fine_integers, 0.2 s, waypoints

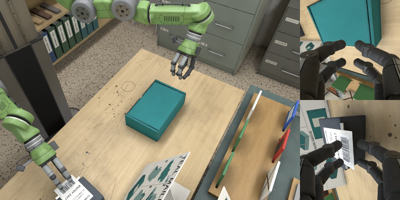R 626 -195 82, 76 0 -65, -65 0 -76, 24, tips 18 -20 146, 18 20 147, -18 21 146, -18 -20 147. L 618 407 178, 13 -54 -83, 6 84 -54, 14, tips 18 15 147, 18 -15 146, -18 -15 147, -18 15 146. Base. Camera 1067 -225 934, -45 45 -77, 70 71 1
62641,-19458,8221,-17080,17009,-7894,2390,1830,-2012,14637,1842,1979,14680,-1842,2051,14647,-1842,-1998,14663,61780,40705,17766,305,28792,-8530,1402,1824,1499,14678,1842,-1502,14642,-1842,-1457,14669,-1842,1480,14646,0,0,0

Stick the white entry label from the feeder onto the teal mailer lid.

64098,-19437,7859,-17062,16997,-7906,2055,1830,-1812,14637,1842,1679,14680,-1842,1851,14647,-1842,-1698,14663,61755,40710,17787,309,28791,-8530,1359,1824,1498,14683,1842,-1493,14646,-1842,-1465,14676,-1842,1471,14650,5,12,-2
